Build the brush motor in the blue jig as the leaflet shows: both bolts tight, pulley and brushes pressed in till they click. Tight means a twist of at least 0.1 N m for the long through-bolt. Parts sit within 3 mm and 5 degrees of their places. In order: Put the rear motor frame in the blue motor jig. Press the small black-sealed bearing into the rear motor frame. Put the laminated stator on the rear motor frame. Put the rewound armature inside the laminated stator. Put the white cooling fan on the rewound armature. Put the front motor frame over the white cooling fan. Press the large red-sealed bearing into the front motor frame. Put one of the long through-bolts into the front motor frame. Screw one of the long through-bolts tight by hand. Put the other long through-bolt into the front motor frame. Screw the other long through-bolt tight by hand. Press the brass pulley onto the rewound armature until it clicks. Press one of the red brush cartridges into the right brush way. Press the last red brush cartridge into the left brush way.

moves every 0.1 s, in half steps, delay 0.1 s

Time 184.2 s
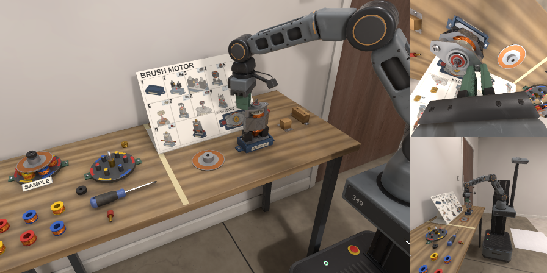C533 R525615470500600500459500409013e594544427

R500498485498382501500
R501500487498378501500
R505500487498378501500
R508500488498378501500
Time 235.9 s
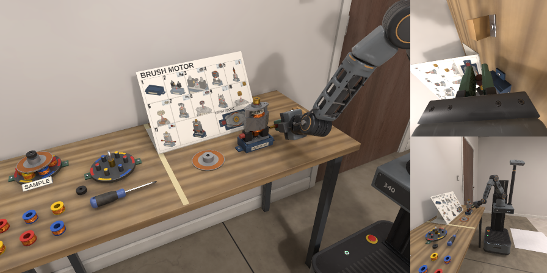C533 R559642483464547581519588457015e616545430

hold
hold
hold
R495498498
R490500496
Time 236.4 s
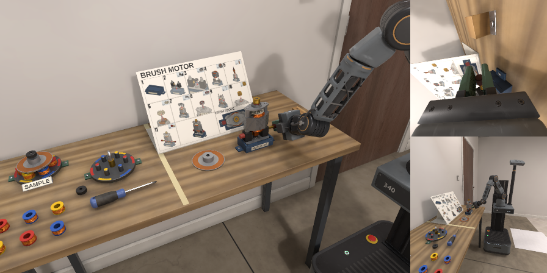C533 R558642483464547581519588457015e615545430

R489500494
R491500495
R494498496
R497498499500500500500
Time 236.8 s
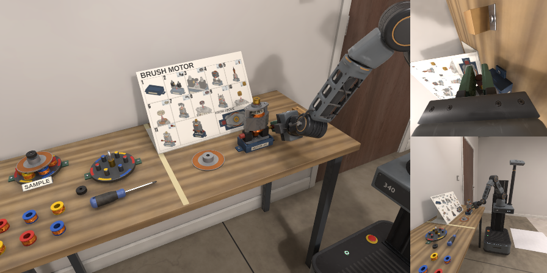C533 R556642482464547581519588457015e614546429

hold
hold
R492498497
R484498493
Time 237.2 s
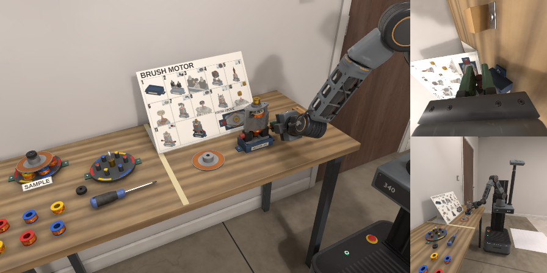C533 R555642482465547581519588457015e614546429

R482498492
R482498492
R482498492
R479498491
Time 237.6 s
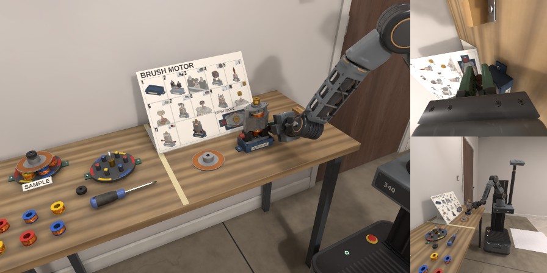C533 R553642481465548581519588456015e613547429

R480498493
R482498492
hold
hold
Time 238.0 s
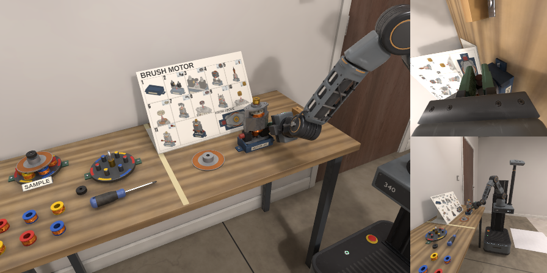C533 R552642480466548581519588456015e612548428

R488498496
R492498497
R497498499
R502498499
R502498499
